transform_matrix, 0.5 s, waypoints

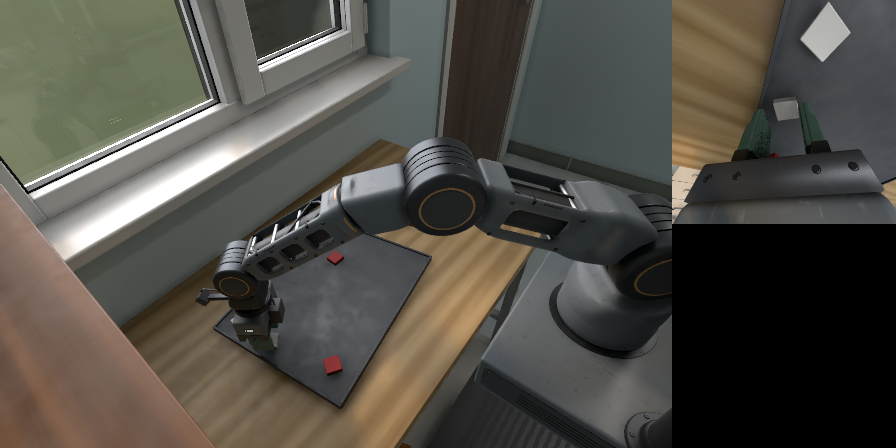R 524 369 46, -1 0 -100, 62 -78 0, 37. Base. Camera 106 545 689, 54 -51 -67, -75 -66 -9
matrix: 0.783 0.622 -0.008 0.524 0.622 -0.783 -0.003 0.369 -0.008 -0.002 -1.000 0.046; gripper: 0.037
base: 0.000 0.000 0.000

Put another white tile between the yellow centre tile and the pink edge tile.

matrix: 0.789 0.614 -0.001 0.524 0.614 -0.789 0.003 0.364 0.001 -0.003 -1.000 0.027
base: 0.000 0.000 -0.001
